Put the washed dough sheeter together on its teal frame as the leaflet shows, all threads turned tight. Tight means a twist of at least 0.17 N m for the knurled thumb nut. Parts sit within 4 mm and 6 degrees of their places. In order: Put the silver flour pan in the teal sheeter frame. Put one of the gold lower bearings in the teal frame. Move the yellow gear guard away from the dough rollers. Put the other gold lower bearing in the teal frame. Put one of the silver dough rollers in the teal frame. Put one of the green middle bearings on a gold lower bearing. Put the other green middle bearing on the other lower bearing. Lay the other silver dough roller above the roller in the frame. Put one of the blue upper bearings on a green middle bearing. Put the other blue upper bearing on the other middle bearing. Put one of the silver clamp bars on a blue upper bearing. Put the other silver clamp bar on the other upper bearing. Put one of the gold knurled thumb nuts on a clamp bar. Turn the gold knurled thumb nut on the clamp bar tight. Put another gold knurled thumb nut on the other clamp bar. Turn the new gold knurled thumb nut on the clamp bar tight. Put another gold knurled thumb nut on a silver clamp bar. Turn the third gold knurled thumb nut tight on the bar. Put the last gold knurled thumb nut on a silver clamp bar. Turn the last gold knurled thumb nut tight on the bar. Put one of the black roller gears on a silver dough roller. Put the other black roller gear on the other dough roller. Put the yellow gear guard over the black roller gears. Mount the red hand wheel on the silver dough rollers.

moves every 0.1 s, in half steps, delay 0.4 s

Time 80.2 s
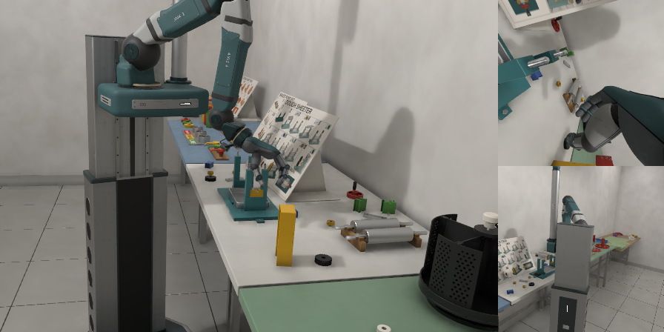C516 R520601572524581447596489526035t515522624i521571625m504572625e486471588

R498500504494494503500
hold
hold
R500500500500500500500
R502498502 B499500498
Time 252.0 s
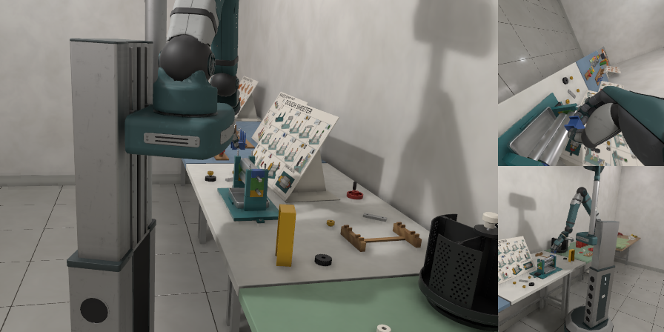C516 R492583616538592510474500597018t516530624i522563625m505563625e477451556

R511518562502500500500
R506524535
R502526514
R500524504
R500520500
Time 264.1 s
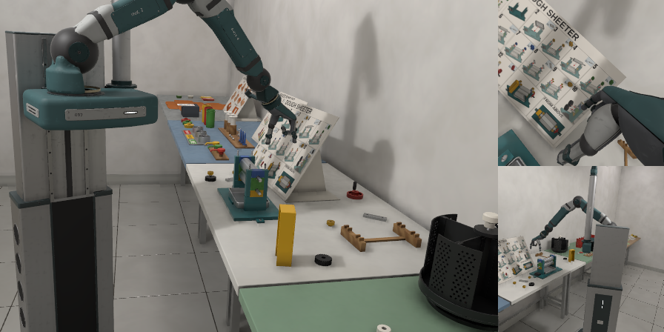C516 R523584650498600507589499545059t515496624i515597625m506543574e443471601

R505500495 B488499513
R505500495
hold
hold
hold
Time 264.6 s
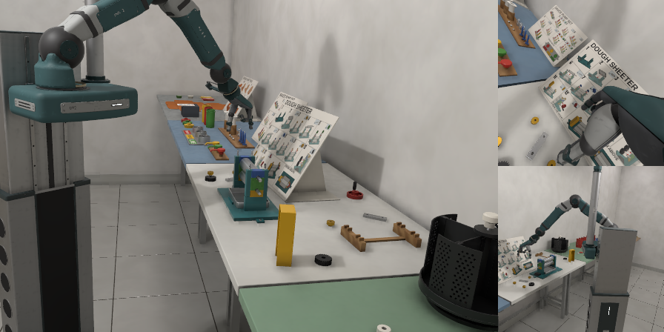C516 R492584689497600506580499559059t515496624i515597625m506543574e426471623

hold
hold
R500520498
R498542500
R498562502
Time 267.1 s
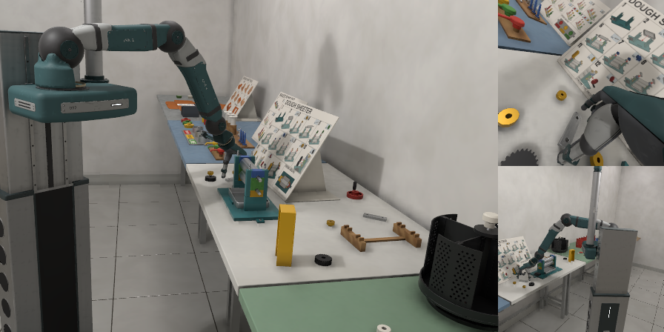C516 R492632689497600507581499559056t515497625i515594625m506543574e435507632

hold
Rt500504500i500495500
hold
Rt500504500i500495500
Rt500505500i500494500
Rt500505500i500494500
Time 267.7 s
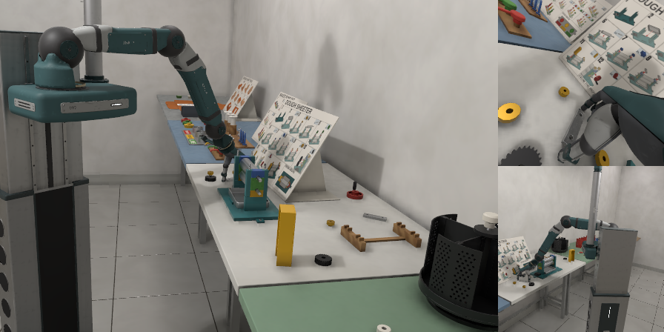C516 R492634689497600507581499559056t515498625i515595625m506543575e436509632

Rt500505500i500494500
Rt500504500i500497500m500500499
Rt500509501i500493501m500500497
Rt501513501i501489500
Rm501500497
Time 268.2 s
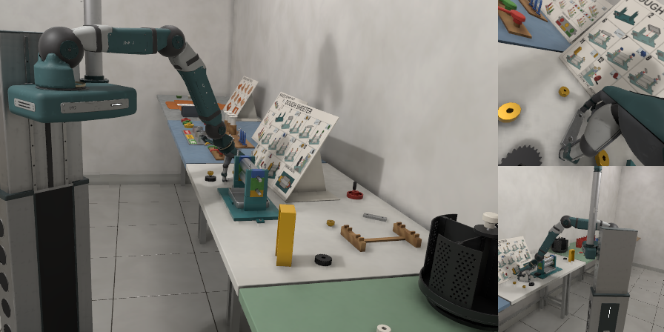C516 R492634689496600507581499559049t515501624i515587625m506543575e436509632

Rt501513501i501489500m501500497
Rm500500497
Rm500500497
Rt500513500m500500497
hold
R500498500m500500497
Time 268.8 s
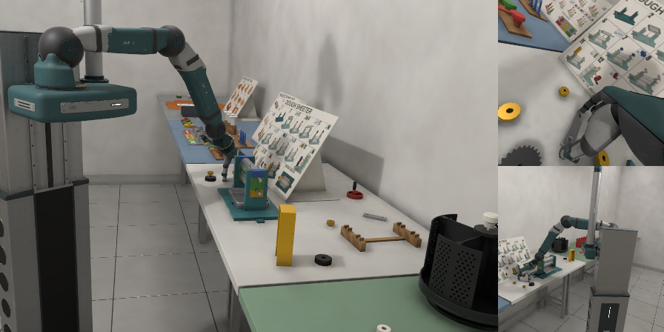C516 R492634689496600507581499559048t515502625i515586626m507544570e436509632

R500478500
R500452500t501512500m500500497
R500424500
R500406498
R503396494m500501499
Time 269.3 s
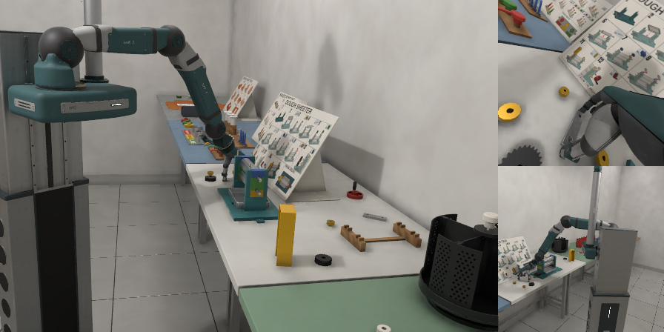C516 R492632689496600507581499559048t515503624i515587626m506544565e435507632

R503394490
R504394484500502502500
R507396477500504502500
R511402463500506502500
R514412447500508502500
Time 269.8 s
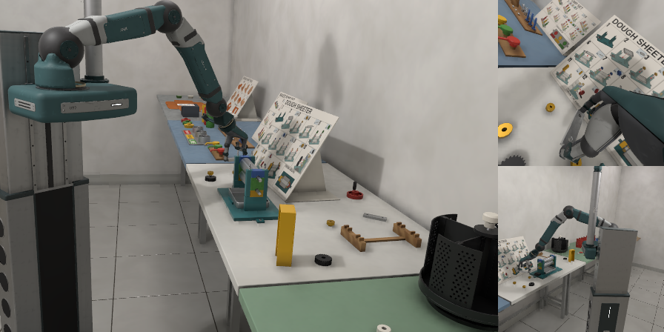C516 R492608687497600507581498558048t515503624i515587626m507544563e432486628

R519440426500512500500
R521468406500516500500
R521490396500518502500
R517500393498518502500
R511504393498518500500
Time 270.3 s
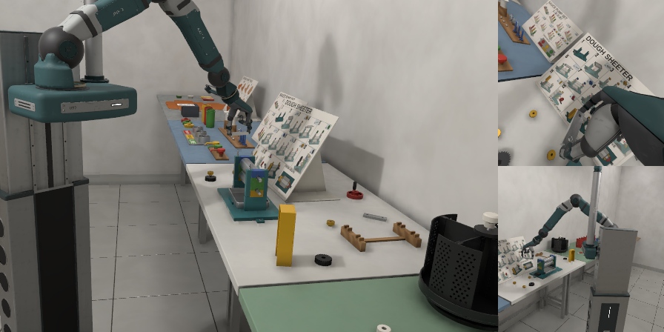C516 R495584675498600508585498552048t515503624i515587626m507545563e427467617

R507504390498518500500
R503502390500518500500
R499504389500520500500
R493504388500520500500
R487504390498520502500
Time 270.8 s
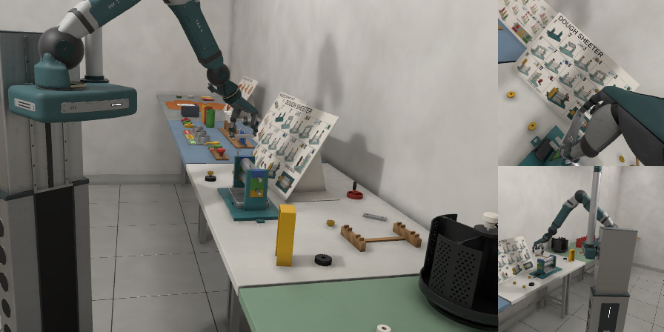C516 R499583647499600508593498537048t515503624i515587626m507545563e428460605

R483504391498520502500
R479504391498520500500
R473504392498520500500
R468504395500522500500
R464504401500522500500
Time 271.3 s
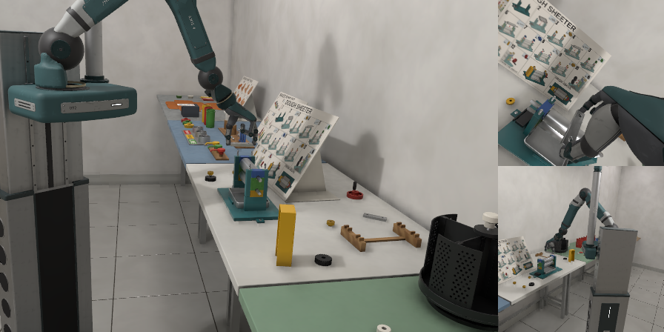C516 R496584618500600508598499518048t515503624i515587626m507545563e428455592

R463504409498518502500
R468502428498514502500
R478502449500512500500
R487500472
hold
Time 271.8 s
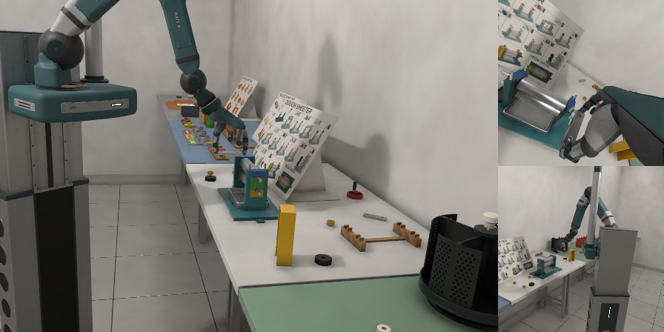C516 R487585591501600508600499499048t515503624i515587626m507545563e426451581

R500500496
hold
hold
hold
R500498498500500500500 B503500504
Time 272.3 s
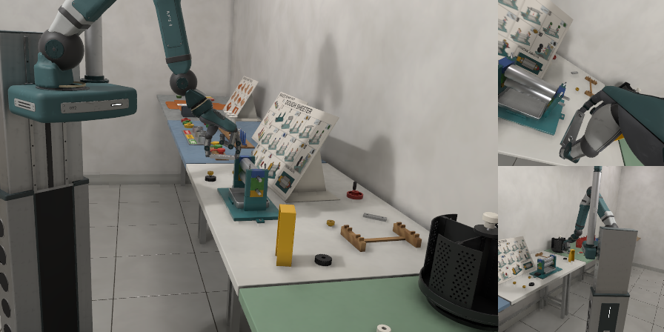C516 R484586585502600508600499494048t515503624i515587626m507545563e425451578

B514500514
B528501529
R504502497 B541502549
R504502500 B551504560
B557505565
B558505564
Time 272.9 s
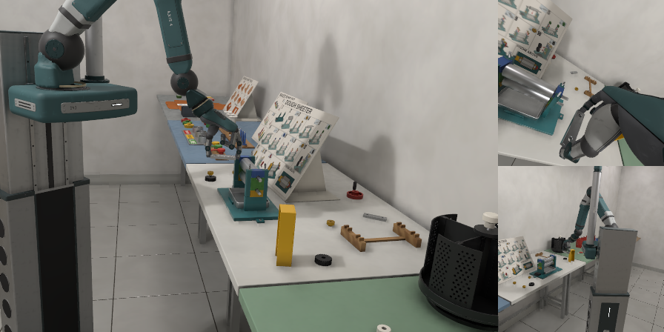C516 R487585583502600507600498494048t515503624i515587626m507545563e430451575

B555505559
B547505551
B536504538
B523503521
hold
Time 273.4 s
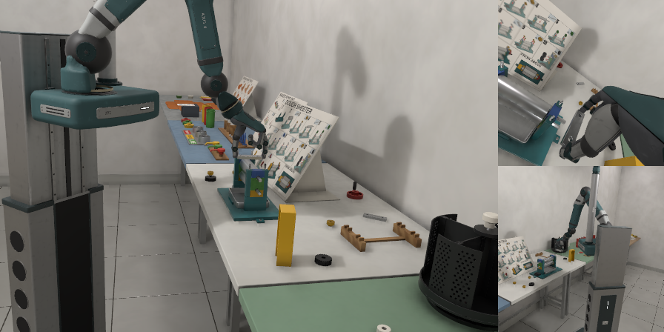C516 R509586591500600508599499514048t515503624i515587626m507545563e455451572

R496498498
hold
hold
hold
R487508510504500500500 B500500500
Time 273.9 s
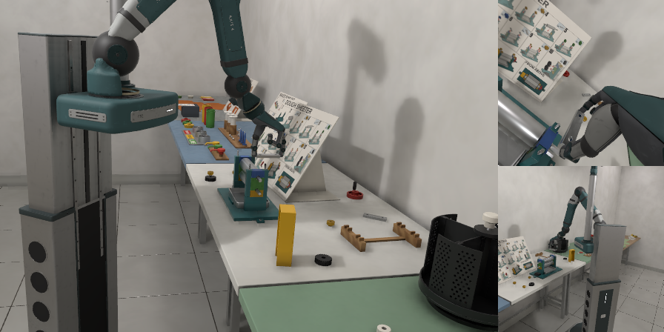C516 R518586597499600508597499524048t515503624i515587626m507545563e464451573

R469516520506500501500
R467522520506500501500
R476524515504500500500
R489514509504500500500
R496504503
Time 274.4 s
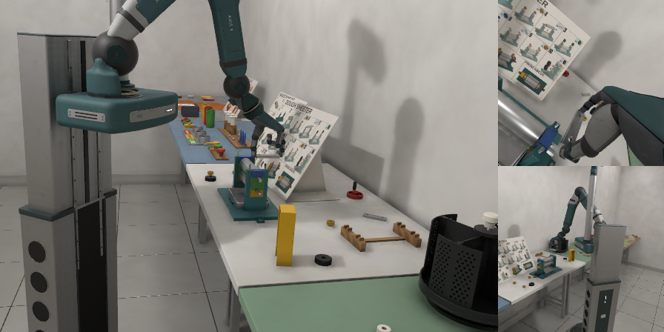C516 R516587598499600509597498524048t515503624i515587626m507545563e464452574

hold
hold
hold
R500500500
R498502500500498500500
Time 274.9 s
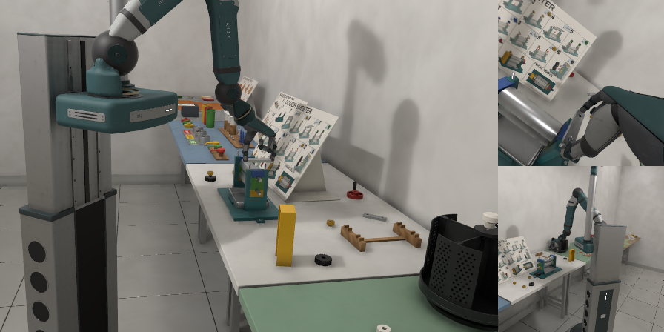C516 R511591601499599512597498523048t515503624i515587626m507545563e466454577

R498506500
R498508500
R500508500
R500510500
R498512500
hold
R500502500
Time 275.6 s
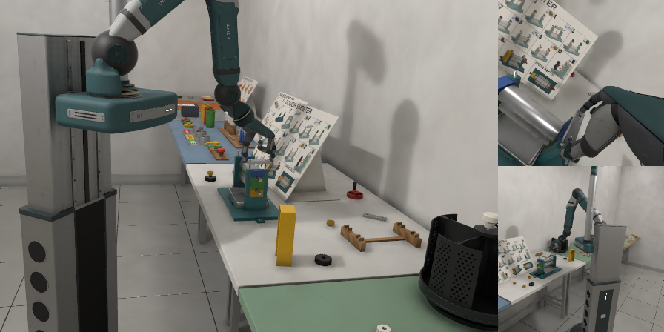C516 R511592601499599512597498524048t515503624i515587626m507545563e468455577

R500500498
hold
hold
R500504500
R500510500
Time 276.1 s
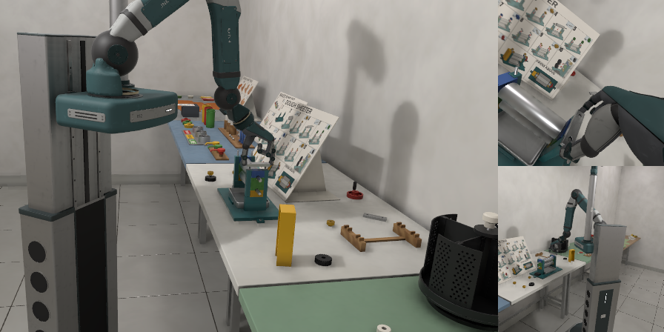C516 R511594601499599512597498524048t515503624i515587626m507545563e469457578

R500512500
R500508500
R500506498
R500504498t501512501
R500504500t501506501i500495500
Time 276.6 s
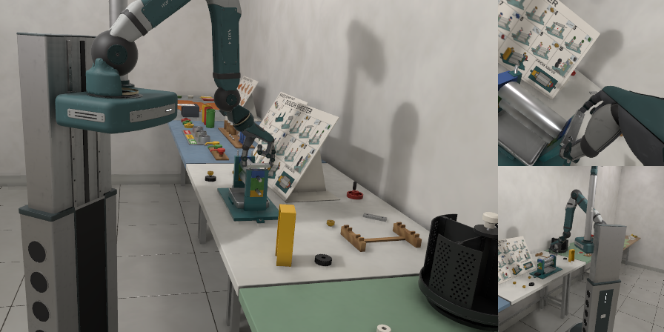C516 R511596601499599512597498524048t515503624i515587626m507545563e470458579

Rt499500500i500501500
Rt500498500i500503500
Rt500496500i500504500
R500502498t500493500i500509500m500499503
Rt500496500m500499507
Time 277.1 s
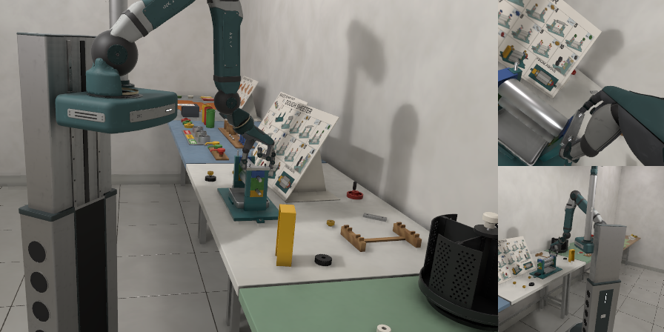C516 R511597601499599512597498524050t515501624i515588626m507545563e471459579

Rm500499508
R500484500m500500506
R500462500m500500505
R511454479500506500500
R530460449500516500500
R543474425502524500500
